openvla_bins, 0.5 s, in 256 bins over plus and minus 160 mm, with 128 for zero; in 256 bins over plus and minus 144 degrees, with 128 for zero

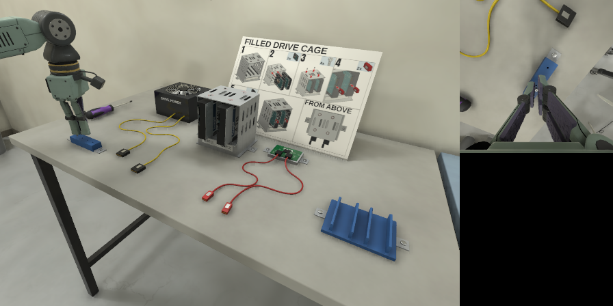R -404 -69 701, -4 86 51, 2 51 -86, 5. Base. Camera 368, 4 -86 -51

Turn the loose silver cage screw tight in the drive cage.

152 94 111 129 108 116 3 128 128 128
